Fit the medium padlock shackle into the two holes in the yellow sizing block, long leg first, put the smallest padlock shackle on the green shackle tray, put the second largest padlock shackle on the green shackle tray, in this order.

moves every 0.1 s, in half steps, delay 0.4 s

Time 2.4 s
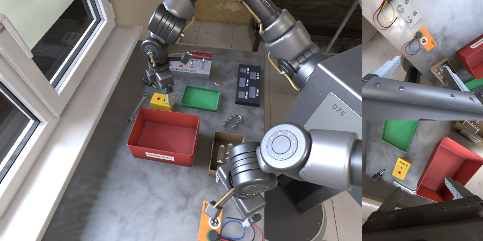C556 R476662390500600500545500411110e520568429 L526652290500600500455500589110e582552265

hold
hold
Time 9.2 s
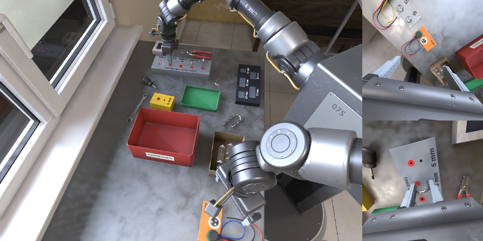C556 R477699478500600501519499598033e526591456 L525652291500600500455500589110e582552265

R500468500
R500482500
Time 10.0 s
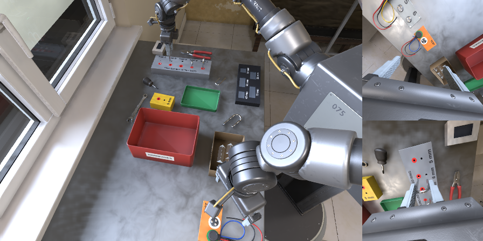C556 R477686477500600501519499598033e529582453 L525652291500600500455500589110e582552265

R494496477500508500500
R488494453498518501500
R481490428500528500500e491484482
R479488417500536500500e487484477
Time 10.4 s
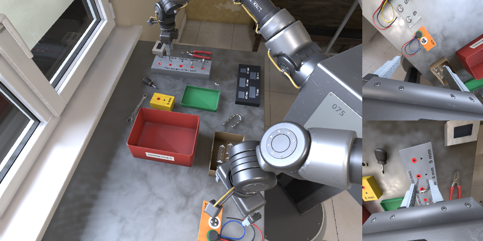C556 R477685477500600501519499598033e529582453 L525652291500600500455500589110e582552265

R480488414500540500500
R482490420497540500500
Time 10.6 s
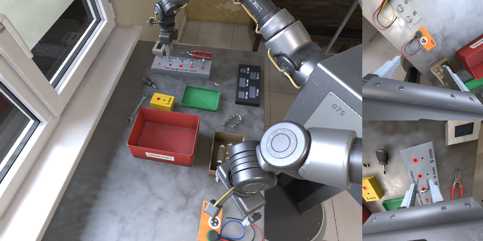C556 R476685475500600501523500597033e529582453 L525652291500600500455500589110e582552265

R484492426497538500500
R486492432500538500500
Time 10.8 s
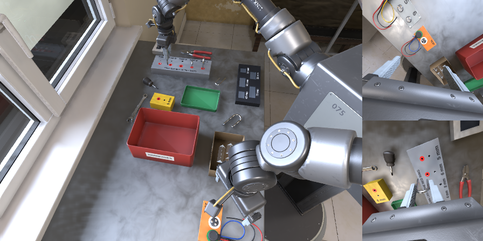C556 R474684468500600501533500594033e529581452 L525652291500600500455500589110e581552265

R489494435500540500500
R490492439500540500500
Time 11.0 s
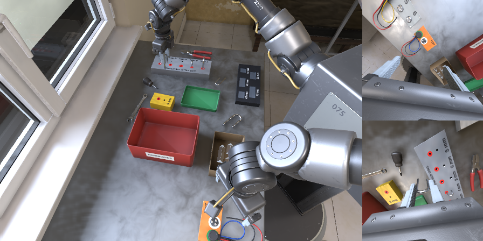C556 R472683459500600501546500589033e527579449 L525652290500600500455500589110e582552265

R489494442500540500500
R491494443500540500500
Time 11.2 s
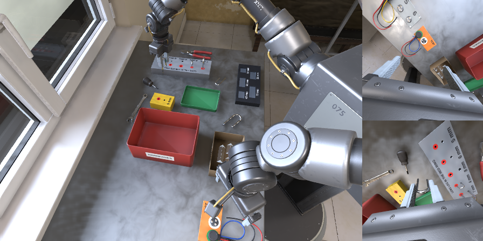C556 R471682452500600500557500582033e526579448 L525652291500600500455500589110e582552265

R493496447499540498500
R494496448497538500500
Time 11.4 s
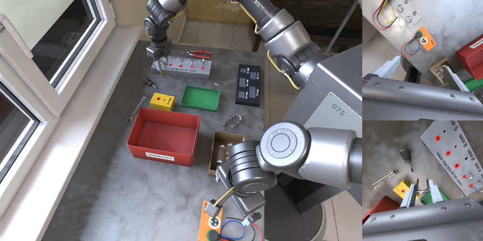C556 R469682445500600500568500573033e525578446 L525652291500600500455500589110e582552265

R496496450500540500500
R494496451500540500500
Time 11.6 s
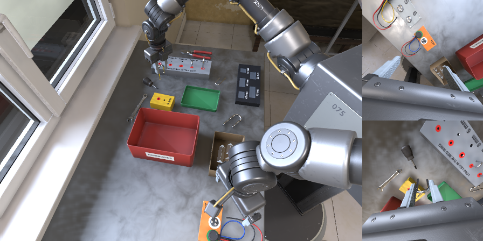C556 R468681440500600500578500563033e524578445 L525652291500600500455500589110e582552265

R495496453500540500500
R495498455500540500500
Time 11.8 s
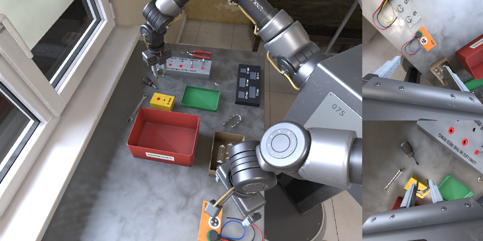C556 R468681434500600500586500552033e522579444 L525652291500600500455500589110e582552265

R496498457500538500500
R496498460500540500500
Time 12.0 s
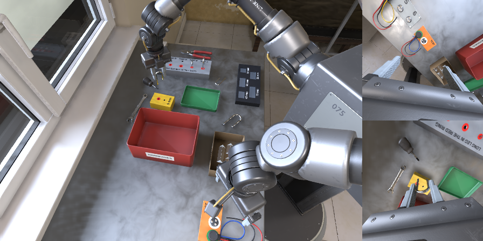C556 R467681430500600500592500539033e521579443 L525652291500600500455500589110e582552265

R496500460498540501500
R497502461498540501500
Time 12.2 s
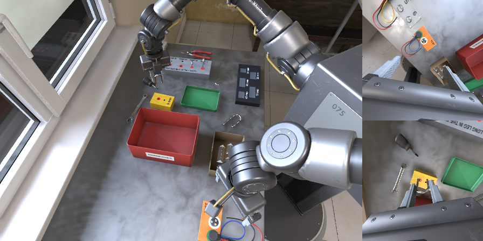C556 R467680425500600500597500526033e520579441 L525652291500600500455500589110e582552265

R500504464500538500500
R498504468500536500500
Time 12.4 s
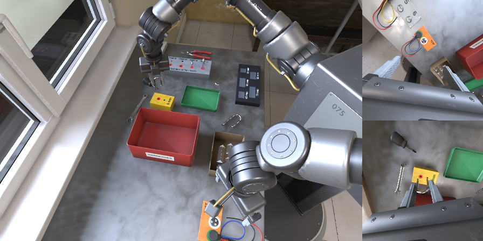C556 R466680421500600500599500513033e519579440 L525652291500600500455500589110e582552265

R500506477500530500500
R500506484500524500500
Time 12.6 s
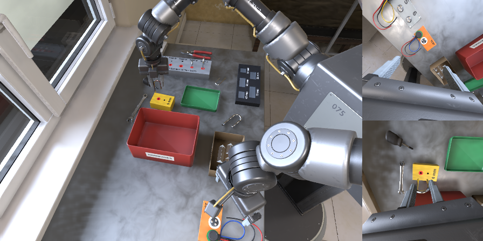C556 R466680417500600500600500498033e517580438 L525652291500600500455500589110e582552265

R499506493500514500500
R500506497
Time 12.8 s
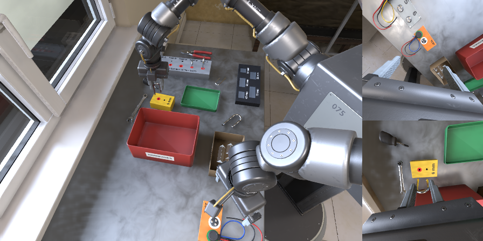C556 R466681413500600500599500485033e516580437 L525652291500600500455500589110e582552265

R500504500
hold
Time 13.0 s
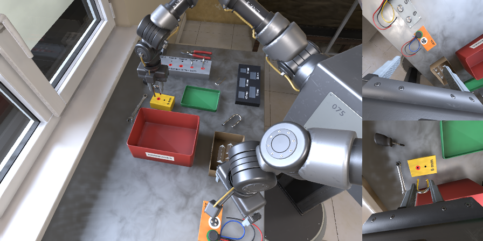C556 R465681411500600500597500475033e515581436 L525652290500600500455500589110e582552265

R500500500
hold
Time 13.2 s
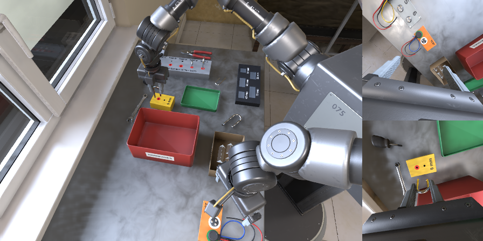C556 R465682411500600500596500471033e514581436 L525652291500600500455500589110e582552265

hold
R504508515
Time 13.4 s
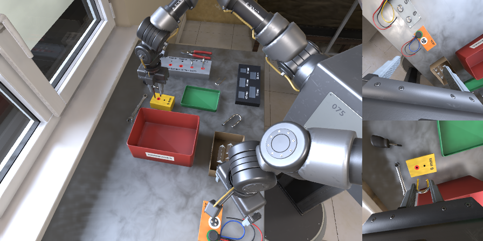C556 R465683411500600500596500471033e514582436 L525652291500600500455500589110e582552265

R509518531
R512526537
R508526529
R507524518
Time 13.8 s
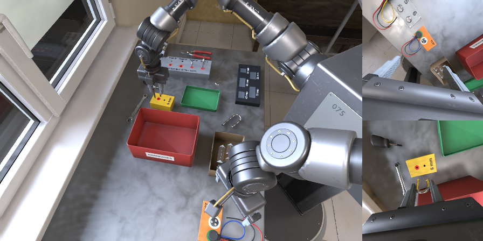C556 R465683411500600500596500471033e514582436 L525652291500600500455500589110e582552265

R503520507
R502518499
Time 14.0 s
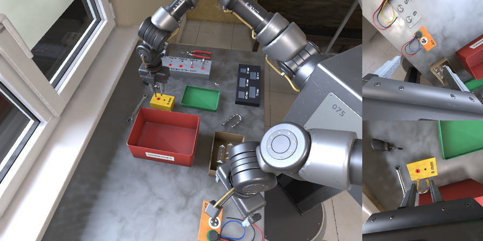C556 R466685414500600500596500471033e515583438 L525652290500600500455500589110e582552265

R500518500
R500516500
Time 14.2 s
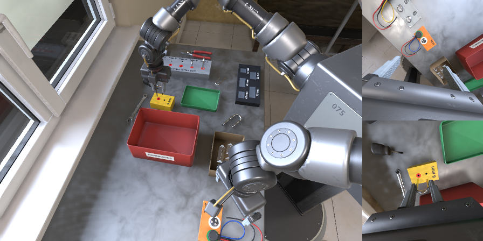C556 R467688417500600500596500471033e515585440 L525652291500600500455500589110e582552265

R500512500
R500510500
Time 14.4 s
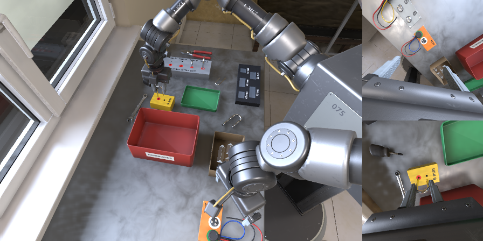C556 R467690418500600500596500471033e515586441 L525652291500600500455500589110e582552265

R502510499
hold
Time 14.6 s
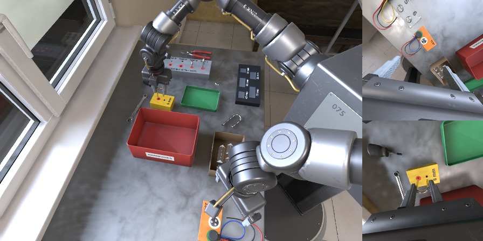C556 R467692418500600500596500471033e515587441 L525652290500600500455500589110e582552265

hold
hold
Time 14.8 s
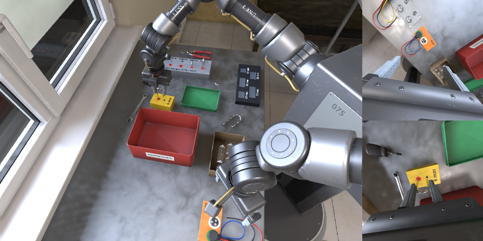C556 R467693417500600500596500471033e514588441 L525652291500600500455500589110e582552265

hold
hold
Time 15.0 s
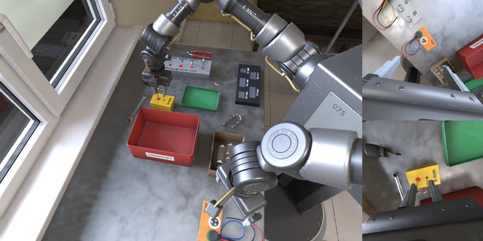C556 R467694417500600500596500471033e514588441 L526652290500600500455500589110e582552265

hold
R500508500
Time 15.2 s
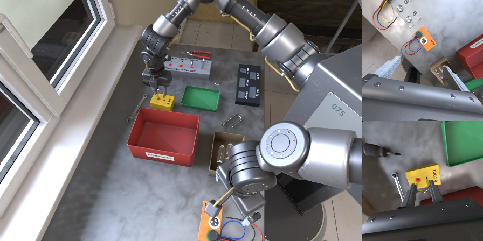C556 R467694417500600500596500471033e514589441 L525652291500600500455500589110e582552265

R500516500
R500520500
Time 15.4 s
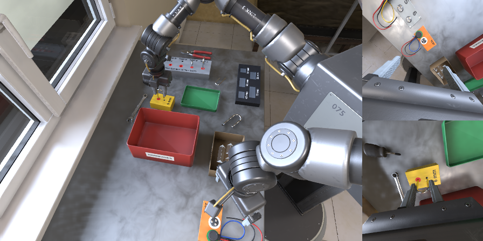C556 R467694417500600500596500471033e514589441 L525652291500600500455500589110e582552265

R500516500
R500516500
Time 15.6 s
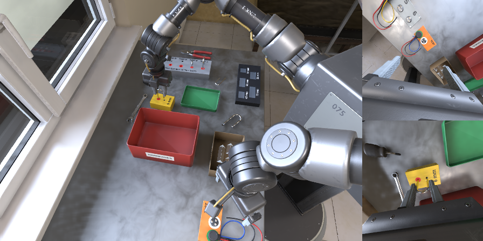C556 R467694417500600500596500471033e514589441 L525652291500600500455500589110e582552265

R502518499
R502518499
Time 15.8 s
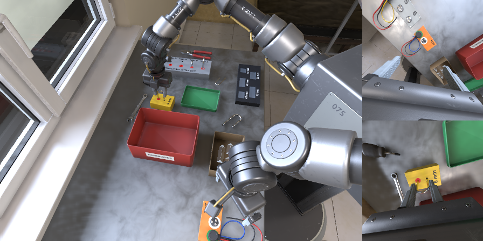C556 R467696417500600500596500471033e513590441 L525652291500600500455500589110e582552265

R500516500
hold
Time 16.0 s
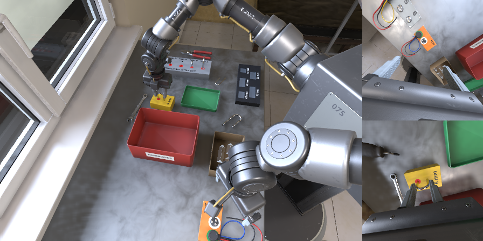C556 R467698417500600500596500471033e513591440 L525652291500600500455500589110e582552265

hold
R502500499
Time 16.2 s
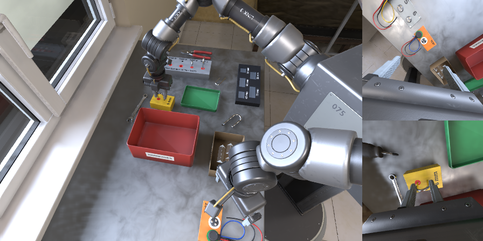C556 R467700417500600500596500471033e512592440 L525652291500600500455500589110e582552265

hold
hold
